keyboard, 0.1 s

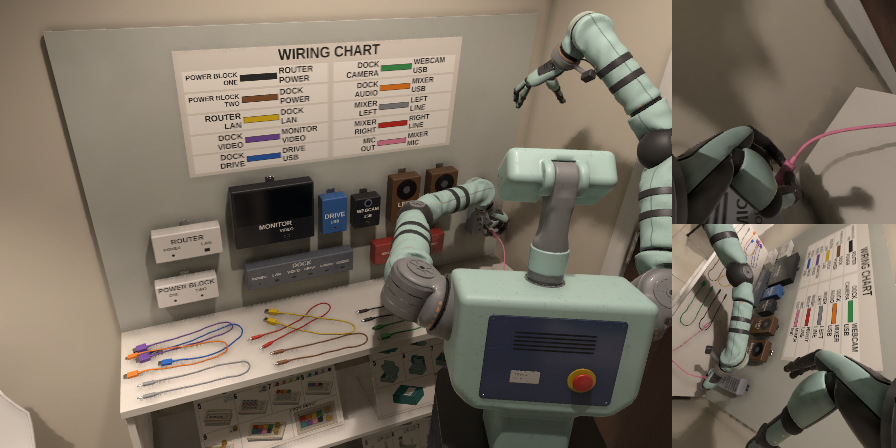R 501 316 1203, 33 85 42, -92 18 34, 81, tips 13 -10 103, 18 89 104, 3 90 105. L 495 770 1333, -7 98 19, -95 0 -32, 2, tips 15 -28 90, 15 -48 92, 6 -38 53. Base. Camera 921, 0 48 88, 100 -1 0

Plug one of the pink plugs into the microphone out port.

L> a2 f4 w4 x2
